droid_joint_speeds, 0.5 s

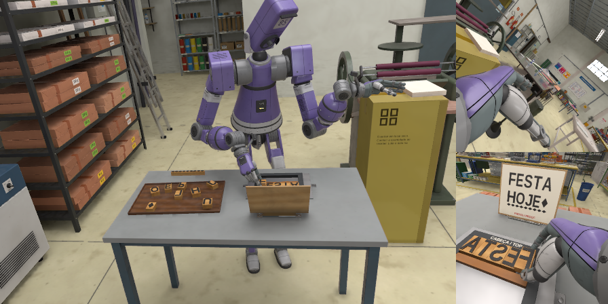R joints 10 25 -21 125 8 -59 56, 398 -91 49, 11 47 -88, 97 -23 0, 28, tips 14 16 124, 15 75 125, 7 45 63, -11 44 55. L joints 35 7 20 132 119 79 -68, 389 509 387, 71 69 -14, 69 -72 -6, 96, tips 15 12 123, 21 -106 124, 4 -106 125, -13 -107 122. Torso joints 466. Base. Camera 1723 -324 820, -91 7 -42, 12 99 -9

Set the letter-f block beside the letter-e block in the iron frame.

[-0.01, -0.01, 0.00, -0.07, -0.01, 0.07, -0.01, 0.86, 0.000, 0.000, 0.000, 0.000, 0.000, 0.000, 0.000, 0.000, 0.000, 0.000, 0.000, 0.000, 0.00, 0.00, 0.00, 0.00, 0.00, 0.00, 0.00, 0.00, 0.000, 0.000, 0.000, 0.000, 0.000, 0.000, 0.000, 0.000, 0.000, 0.000, 0.000, 0.000, 0.000, 0.000, 0.000, 0.000]
